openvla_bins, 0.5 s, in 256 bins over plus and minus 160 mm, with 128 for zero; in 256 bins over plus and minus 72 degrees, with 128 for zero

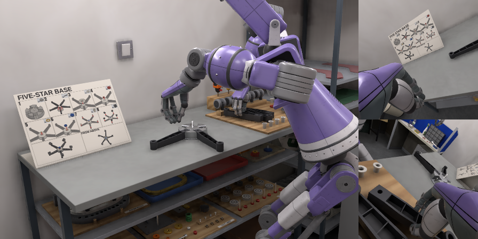R 309 -34 1925, 4 96 29, -62 25 -75, 23, tips 15 28 124, 23 66 125, 6 65 125, -10 40 63. L -7 -4 1255, 4 96 29, 87 11 -49, 0, tips 14 -41 123, 22 -50 125, 4 -50 125, -13 -51 122. Base. Camera 582, -4 -96 -29

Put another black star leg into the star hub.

113 74 110 129 136 131 21 128 128 128 128 127 128 128 127 128 128 129 125 128 128 128 128 128 128 0 128 128 128 128 128 128 128 128 128 128 128 128 128 128 128
